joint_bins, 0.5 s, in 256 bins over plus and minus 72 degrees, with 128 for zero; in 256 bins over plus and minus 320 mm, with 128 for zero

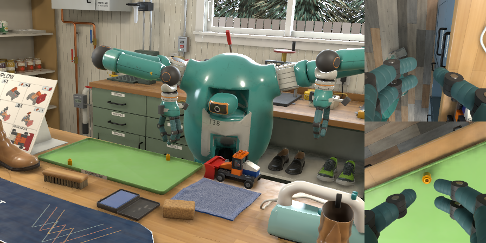R joints 95 75 -77 132 99 -82 26, 337 -197 85, 0 0 -100, 63 77 0, 20, tips 0 -19 146, 12 18 147, -12 18 147. L joints 106 89 -83 113 -71 89 25, 401 314 172, 0 0 -100, 94 -35 0, 18, tips 0 18 146, 12 -18 147, -12 -16 147. Torso joints 479. Base. Camera 1728 71 541, -95 -15 -26, -17 99 4

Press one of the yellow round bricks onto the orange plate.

121 124 120 128 115 135 130 41 128 128 128 128 128 128 128 128 128 128 128 128 128 128 128 128 38 128 128 128 128 128 128 128 128 128 128 128 128 128
